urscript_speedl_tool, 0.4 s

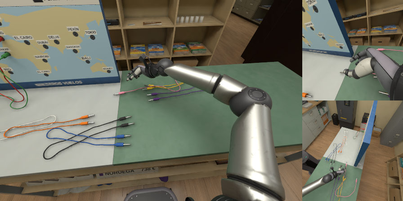R -111 362 471, -85 49 -19, -12 19 98, 16, tips 12 19 104, 13 60 106, 5 37 62, -8 33 55. Base. Head -6 49. Camera 488, 0 75 66, 100 0 0

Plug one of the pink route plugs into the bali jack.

speedl(in_tool([-0.081, 0.040, 0.095, 0.09, -0.49, -0.45]), a=5)
rq_move(202)
set_thumb([0.000, 0.000, 0.000])
set_index([0.000, 0.000, 0.000])
set_middle([0.000, 0.000, 0.000])
set_ring([0.000, 0.000, 0.000])
set_base([0.000, 0.000, 0.000])
set_head([0.00, 0.00])
